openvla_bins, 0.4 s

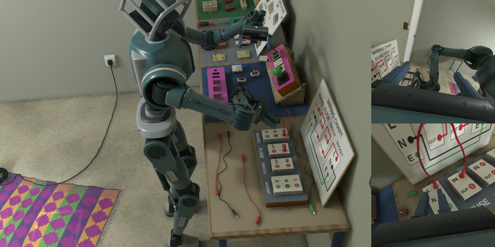R 394 2 1996, 78 59 21, -32 66 -67, 21. L 297 -332 1921, -12 73 -67, -99 -11 6, 110. Base. Camera 2320, -9 -73 -68

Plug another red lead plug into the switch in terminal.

101 128 94 91 85 148 49 128 128 128 128 128 128 255 128 128 128
